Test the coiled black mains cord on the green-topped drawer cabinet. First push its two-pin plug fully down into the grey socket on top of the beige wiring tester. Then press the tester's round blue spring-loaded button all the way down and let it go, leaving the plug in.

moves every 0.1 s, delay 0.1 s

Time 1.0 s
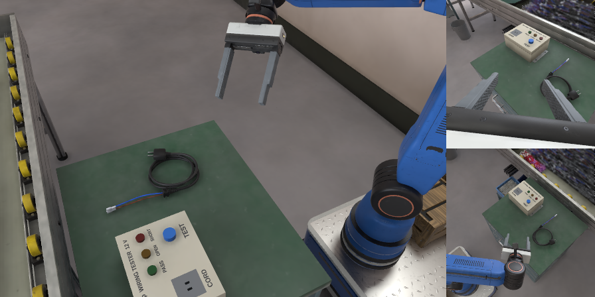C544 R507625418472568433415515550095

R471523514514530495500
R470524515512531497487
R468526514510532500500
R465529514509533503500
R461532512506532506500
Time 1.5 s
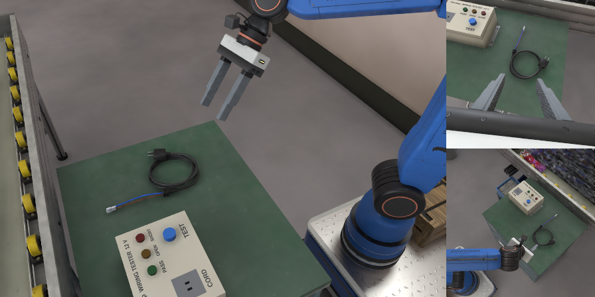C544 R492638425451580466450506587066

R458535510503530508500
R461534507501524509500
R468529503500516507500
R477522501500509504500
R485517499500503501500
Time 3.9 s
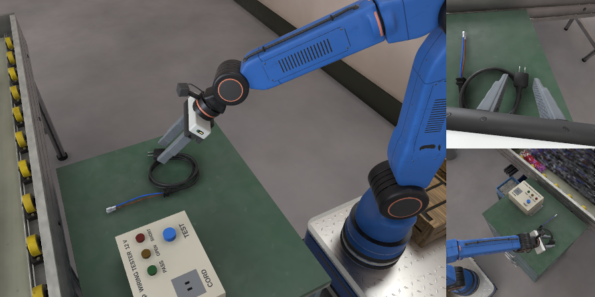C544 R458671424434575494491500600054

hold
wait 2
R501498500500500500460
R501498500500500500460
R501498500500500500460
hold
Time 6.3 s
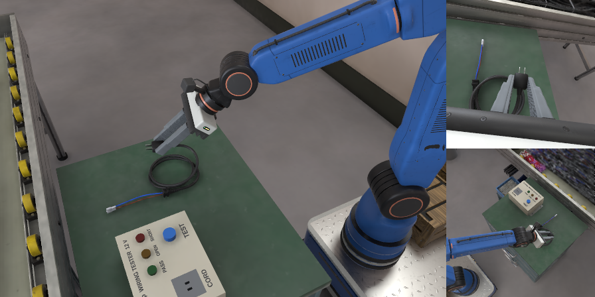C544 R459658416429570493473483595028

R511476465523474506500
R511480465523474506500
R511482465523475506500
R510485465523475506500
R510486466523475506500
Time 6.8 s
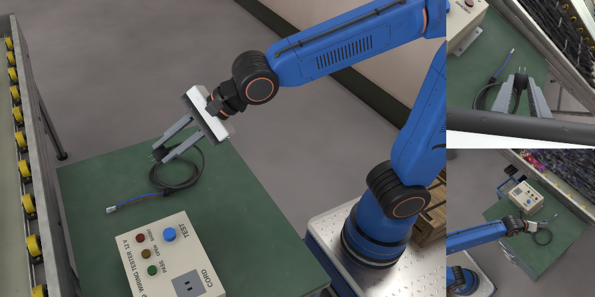C544 R464648398426566488441444558028

R510487466523475506500
R510488465523475506500
R510489465524475507500
R511490466524475507500
R511492466524476507500
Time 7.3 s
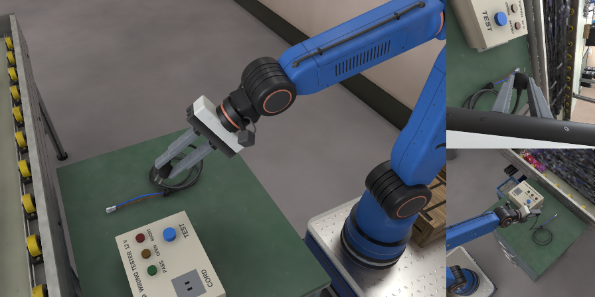C544 R470642378425563481437423492028

R511493465523476508500
R510493465523476508500
R511493465524476508500
R511495464524476508500
R511496464524476509500
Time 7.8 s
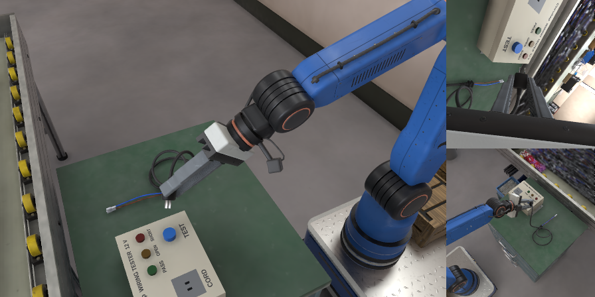C544 R475639362425561477461429441028

R511497464523476509500
R511498463523476509500
R512499463524476509500
R512501462524476510500
R512503461523476510500
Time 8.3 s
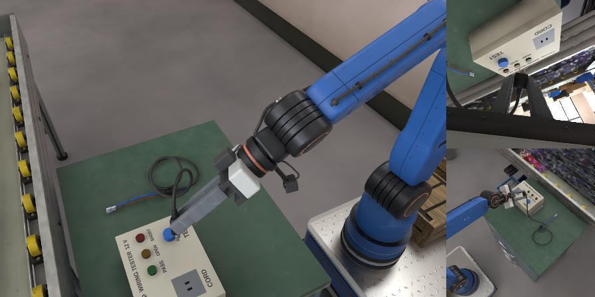C544 R480639343426560471504461408028

R512505462522477509500
R510507468520480508500
R508508475516484506500
R507509481510489503500
R505508486505494501500
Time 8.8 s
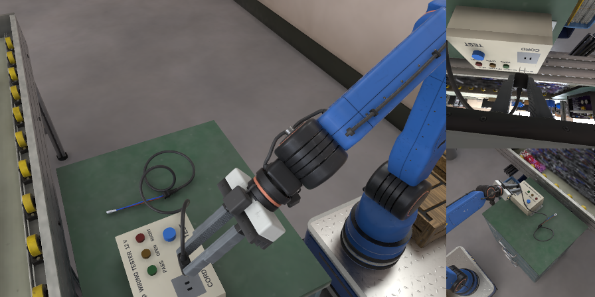C544 R485644326429562466542499409028

R503505493
R502500498501499500500
hold
hold
hold
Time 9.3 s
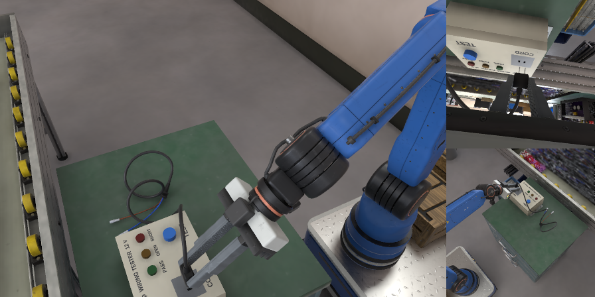C544 R486646324430562466544500410030

hold
hold
hold
hold
hold
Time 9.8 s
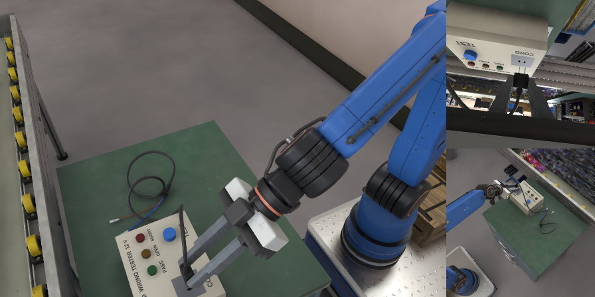C544 R486646324430562466544500410031

hold
hold
R500499500500500501500
R499501501
R500503502500501501500
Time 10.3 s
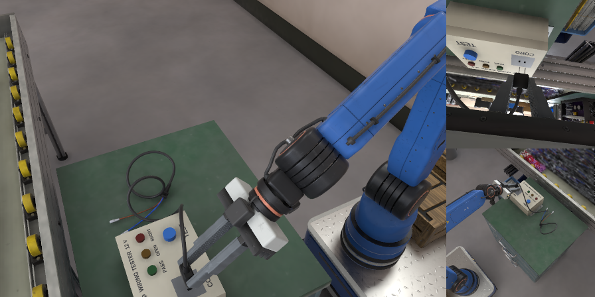C544 R485646324429562466544501410031

R500503501500501501500
R501503500
R501504500
R501504501
R501504500
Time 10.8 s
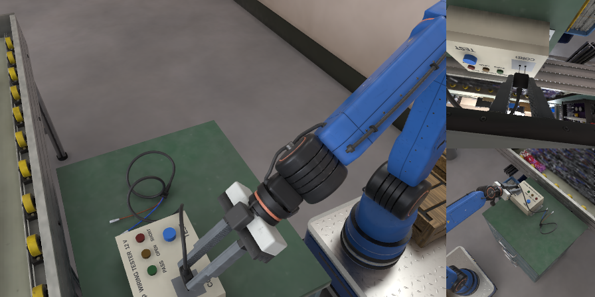C544 R485649324428561466543501410031

R501503500
R501503500
R501504500
R501505500
R501507500
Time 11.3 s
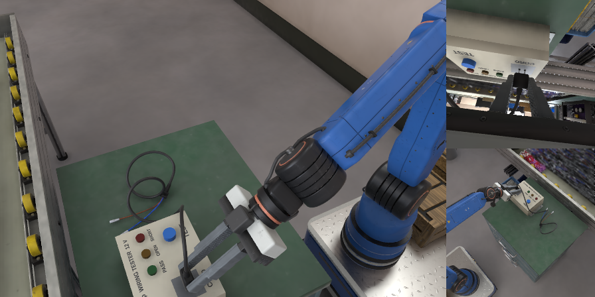C544 R485651324428561466543501410031

R500507500
R501507500
R501509500
R501511500
R500513500
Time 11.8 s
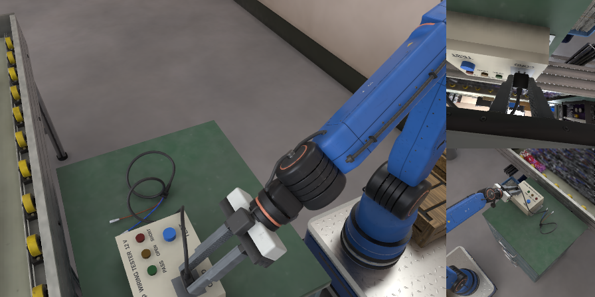C544 R485653324427559465543501410031

R500514500
R501513500
R501515500
R500498500501500499500
hold
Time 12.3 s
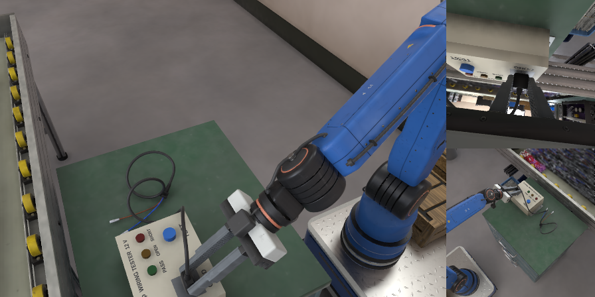C544 R485654324427559465543500410031

hold
hold
hold
hold
R500499500501500499523
hold
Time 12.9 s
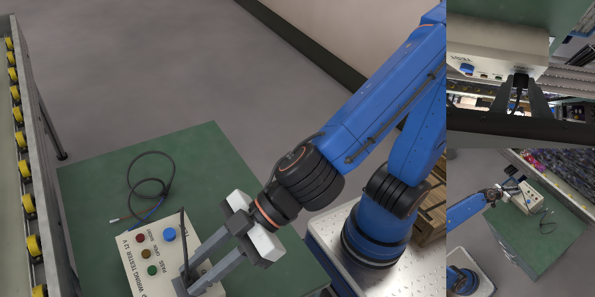C544 R485654324428560466544501410031

hold
hold
hold
hold
R504496502
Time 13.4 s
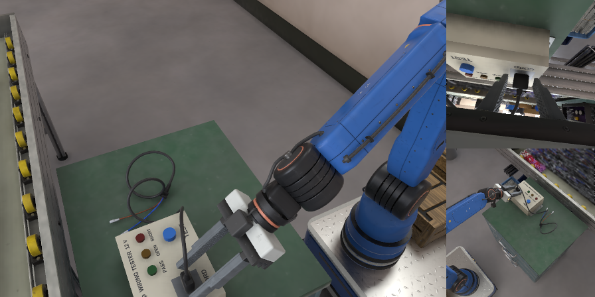C544 R485654324429561466544501410054

R510491505
R515487510500503501460
R514486516500509501460
R509489521500515502460
R501493523500518503500
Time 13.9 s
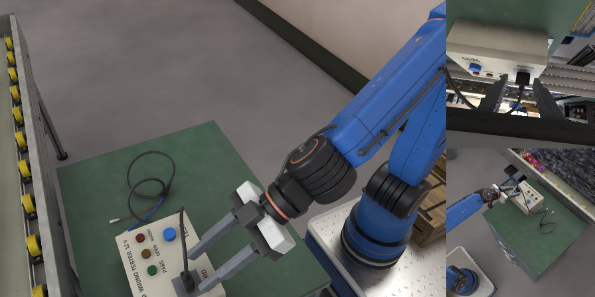C544 R490650328426560470538501408054

R493496524500519503470
R488498523500519503500
R485499523500518503500
R482499523500518503500
R479500522500517503500
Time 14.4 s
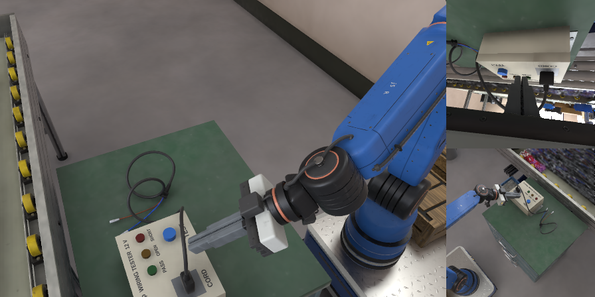C544 R486649341418557495507502400000

R479501519500514503500
R481502515500510502500
R484500510
R489500505
R495498502
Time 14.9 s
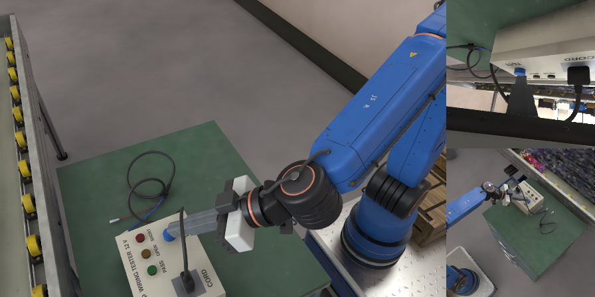C544 R475650349417554513486501401000

hold
hold
hold
R501499500
R501501500
R501503500
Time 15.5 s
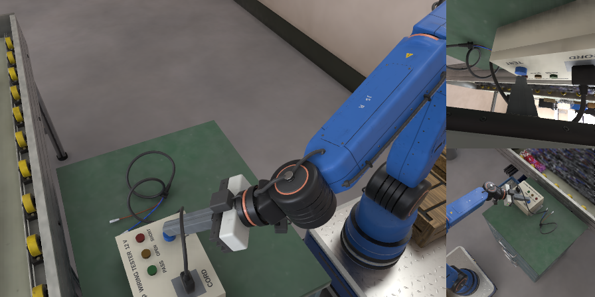C544 R473651350417554513486501401000

R501503500
R501503501
R501504501
R501504500
R501504500
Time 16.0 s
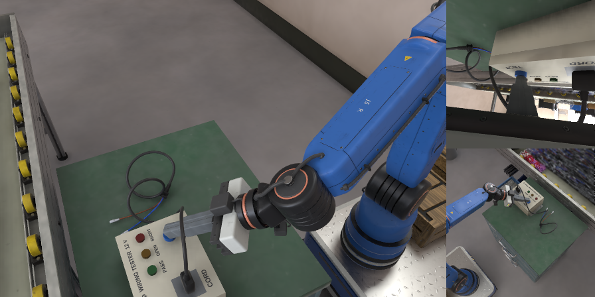C544 R473653350416553513486501401000

R501498500
hold
hold
hold
hold
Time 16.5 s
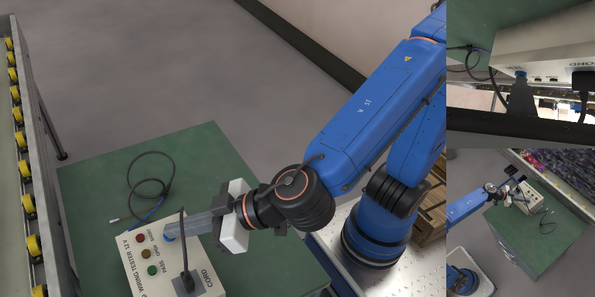C544 R473653350416553513486501401000

hold
R507493499
R515487498
R524480496
R531475495500500500540
R534473494500501500540
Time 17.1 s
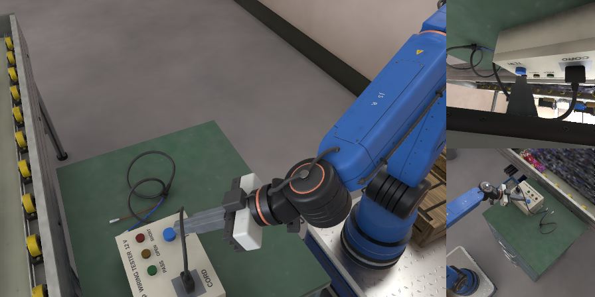C544 R480648349416553513486501401000

R535473494500500500540
R534475494500500500540
R534475495500500500540
R529479495500500499540
R523483497500500499540
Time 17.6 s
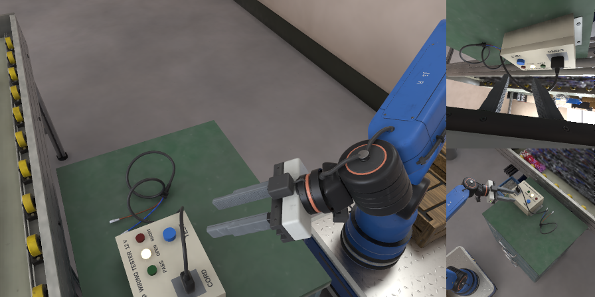C544 R498635346416553513485501401064

R517488498500500500540
R513490498500500500538
hold
hold
R501498500
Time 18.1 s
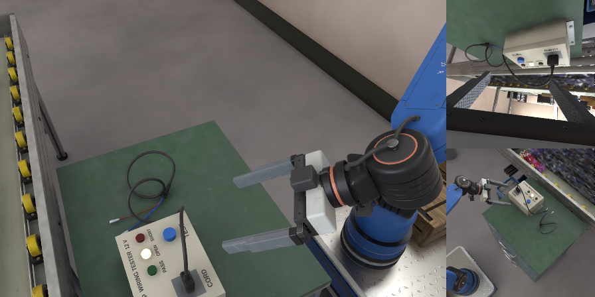C544 R505631345417554513485501401127

hold
hold
hold
hold
hold
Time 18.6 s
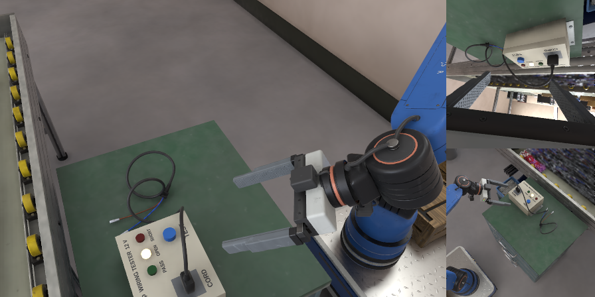C544 R505630345417554513485501401127

hold
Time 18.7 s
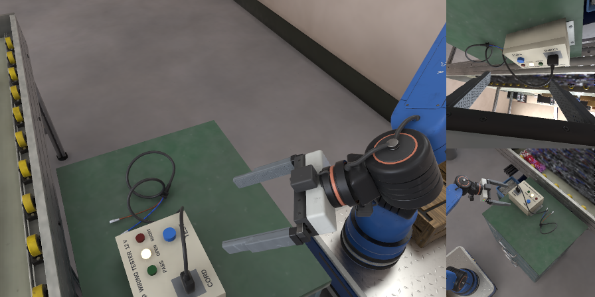C544 R505630345417554513485501401127

hold
hold
hold
hold
hold
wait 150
done
